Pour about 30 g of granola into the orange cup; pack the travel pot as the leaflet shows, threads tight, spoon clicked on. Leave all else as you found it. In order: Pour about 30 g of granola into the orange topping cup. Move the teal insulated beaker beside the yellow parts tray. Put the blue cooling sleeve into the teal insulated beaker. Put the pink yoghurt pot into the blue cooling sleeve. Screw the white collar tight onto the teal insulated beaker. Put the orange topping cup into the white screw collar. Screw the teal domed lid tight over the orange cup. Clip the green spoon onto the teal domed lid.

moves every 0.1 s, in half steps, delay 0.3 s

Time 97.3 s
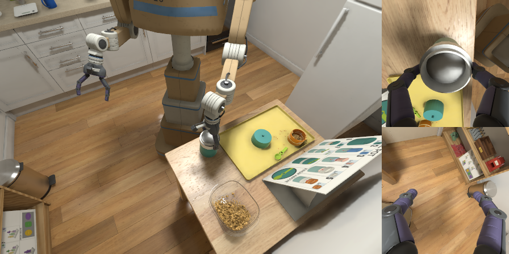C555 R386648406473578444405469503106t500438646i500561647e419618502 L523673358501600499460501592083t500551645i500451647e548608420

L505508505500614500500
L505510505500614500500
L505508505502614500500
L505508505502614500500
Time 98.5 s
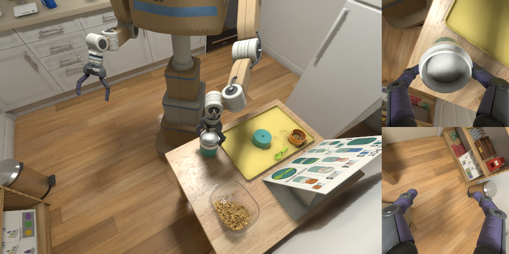C555 R386648406473578444405469503106t500438646i500561647e419618502 L523674358500600499582500443083t500551645i500451646e555595403

L505508503500612498500
L505508503500614498500
L503508504498614498500
L503508504498612500500
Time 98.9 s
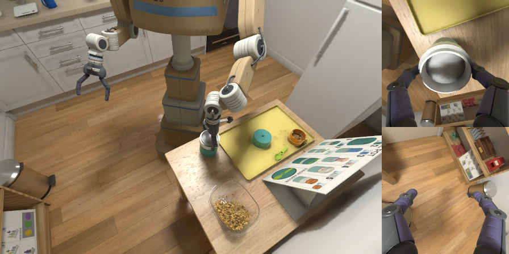C555 R386648406473578444405469503106t500438646i500561647e419618502 L523674358499600500513500401083t500550645i500451646e556590399

L503508504500612500500
L503508504500600500500t500473498i500540493
L503508504500558500500t500494500i500510500
Lt500502500i500499500
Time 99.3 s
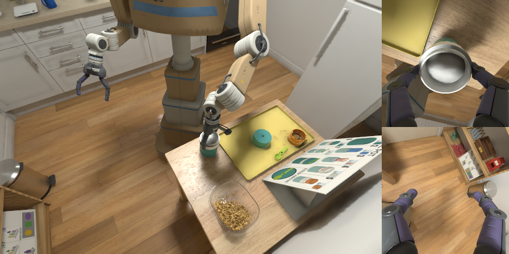C555 R386648406473578444405469503106t500438646i500561647e419618502 L523674358500600500444500417083t500550645i500451646e556586397

Lt500504500i500497501
Lt500507500i500494501
Lt500508500i500491500
L503496504t500505501i500495500
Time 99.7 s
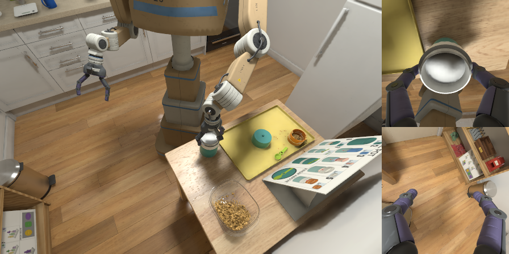C555 R386648406473578444405469503106t500438646i500561647e419618502 L523674358500600500408501460086t500552645i500449646e555584395

L501490504t500501501i500498500
L501486504i500501500
L500484502t500498500
L500486502498488500500
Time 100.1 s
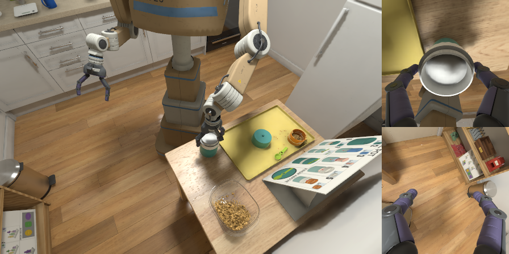C555 R386648406473578444405469503106t500438646i500561647e419618502 L524675358500600500408500460102t500560645i500442647e556585395

L500490502498450500500
L503496504500414500500
L501496504500400500500
L501496504500396500500
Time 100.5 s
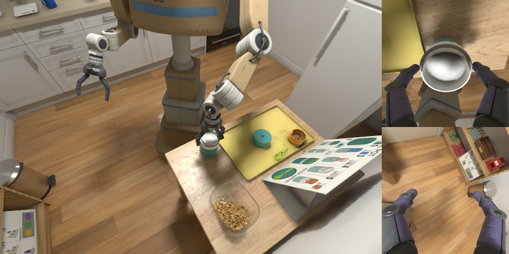C555 R386648406473578444405469503106t500438646i500561647e419618502 L523673358500600500410500457099t500558646i500442647e557585395

L501498504500398500500
L500498502500396500500
L500498502500396502500
L500496502500396500500
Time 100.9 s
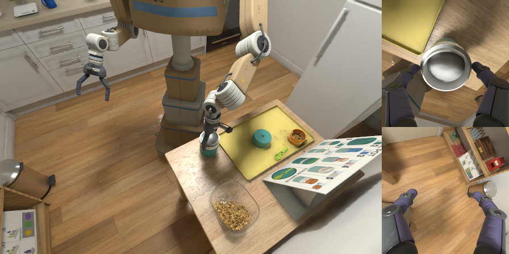C555 R386648406473578444405469503106t500438646i500561647e419618502 L524673358500600500458500409099t500558646i500443647e557587397

L503496504500396500500
L501498504498398500500
L500498502498396500500
L500498502500396500500
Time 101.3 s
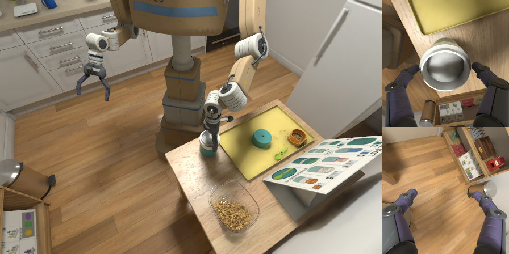C555 R386648406473578444405469503106t500438646i500561647e419618502 L523673358500600500534500406099t500558646i500443647e557589399

L501498504500398500500
L500496502500398500500
L500496502500400500500
L500498502498398500500
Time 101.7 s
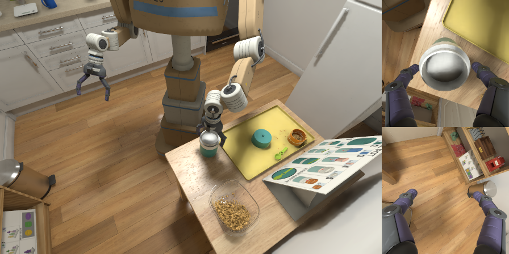C555 R386648406473578444405469503106t500438646i500561647e419618502 L524673358500600499590500456099t500558646i500443647e556593401

L501498504498396500500
L501496504498398500500
L500496502500400500500
L500498502500396502500
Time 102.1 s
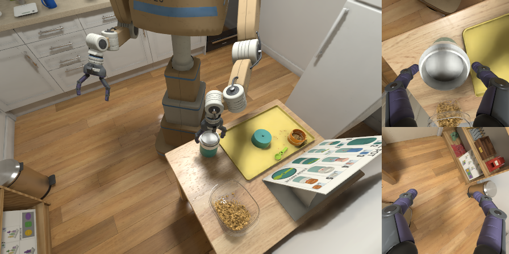C555 R386648406473578444405469503106t500438646i500561647e419618502 L524673358501600499595500531099t500558646i500443647e555596405

L500498502498396500500
L500498502498398500500
L500496502500398500500
L501496504500398500500
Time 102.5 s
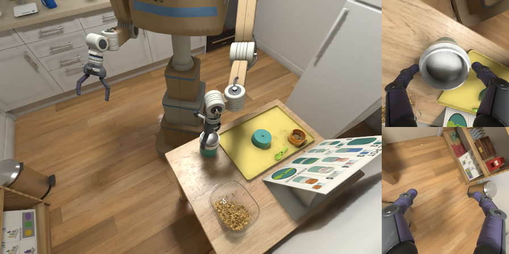C555 R386648406473578444405469503106t500438646i500561647e419618502 L524673358500600500547500589099t500558646i500443647e553601409

L500498502498396498500
L500498502498398498500
L500498502498400500500
L500496502498412500500
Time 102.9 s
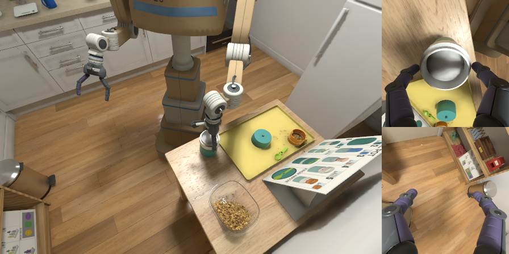C555 R386648406473578444405469503106t500438646i500561647e419618502 L524672358500600500481500598099t500558646i500443647e549605416

L502496502498448498500
hold
hold
Lt500499500i500502500
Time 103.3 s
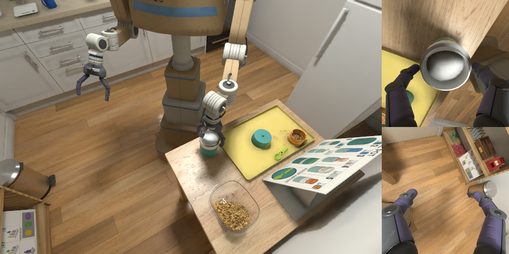C555 R386648406473578444405469503106t500438646i500561647e419618502 L523673358500600500415500552099t500558646i500443647e548608420

Lt500489500i500511500
Li500511500
Lt500490500i500511500
Lt500498500i500506500
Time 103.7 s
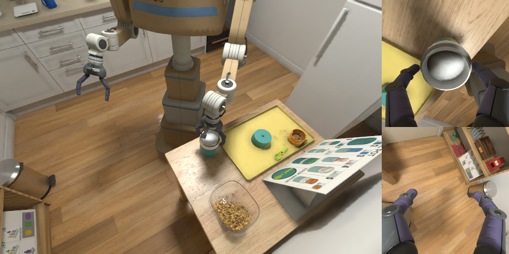C555 R386648406473578444405469503106t500438646i500561647e419618502 L524673358501600499411501546098t500558646i500443647e548608421

L502502502t500483500i500529498
L502506502t500468496i500548489
L500510502t500462494i500554485
L501512504t500460493i500556482
Lt500458492
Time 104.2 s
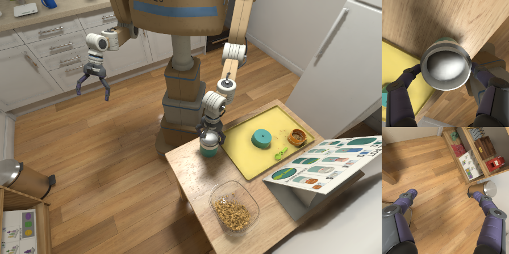C555 R386648406473578444405469503106t500438646i500561647e419618502 L523673358501600499411501546086t500553646i500450647e548608421

hold
L501508504502528500500
L503510504502568500500
L503510504500592500500
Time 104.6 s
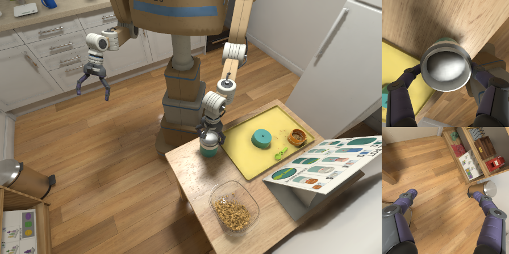C555 R386648406473578444405469503106t500438646i500561647e419618502 L524673358500600499411501546083t500551646i500452646e548608420

L501508504500596500500
L501508504502596500500
L503510504502598500500
L503510504500598500500
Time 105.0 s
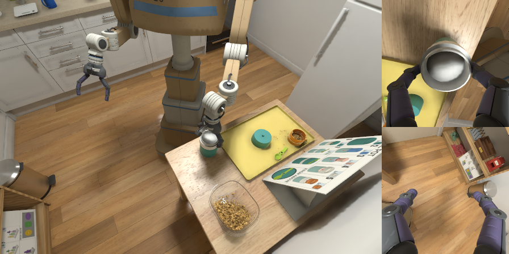C555 R386648406473578444405469503106t500438646i500561647e419618502 L523673358500600499436501577083t500551646i500452646e549607419

L501508506500598500500
L503508506502598500500
L503508506502598500500
L503508506502598500500
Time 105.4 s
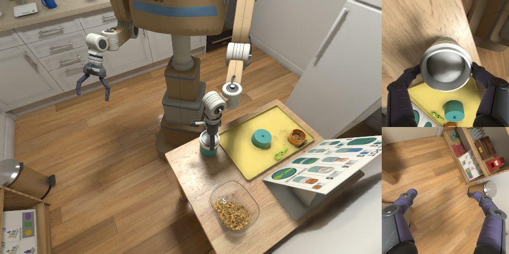C555 R386648406473578444405469503106t500438646i500561647e419618502 L523673358501600499502501600083t500551646i500452646e551604414

L503508506502598500500
L503508506502596502500
L503508506502594502500
L505508505502568500500
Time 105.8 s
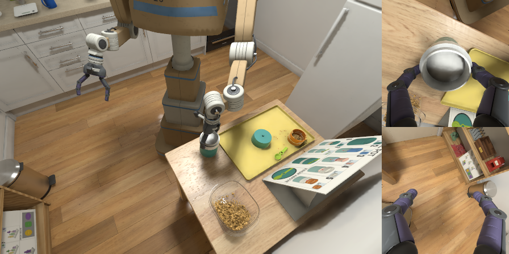C555 R386648406473578444405469503106t500438646i500561647e419618502 L523674358501600499567500574083t500551646i500452646e553600408

L505508505502530500500
hold
hold
L505510507500504500500
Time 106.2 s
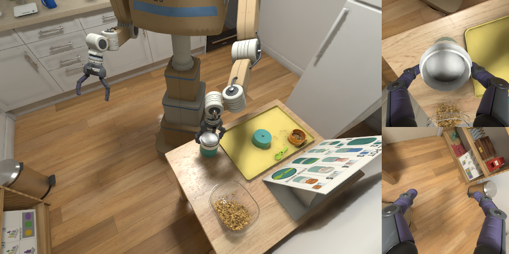C555 R386648406473578444405469503106t500438646i500561647e419618502 L523674358500600500598500520083t500551646i500451646e555595404

L505514507500518500500
L505516505500530500500
L505518505502534500500
L505518507502534500500
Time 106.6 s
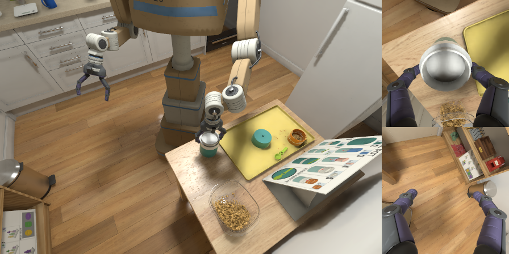C555 R386648406473578444405469503106t500438646i500561647e419618502 L523674358500600500599500516083t500551646i500451646e555595404

L505518507502534500500
L505520505502534500500
L505520507500536498500
L505518507500536500500
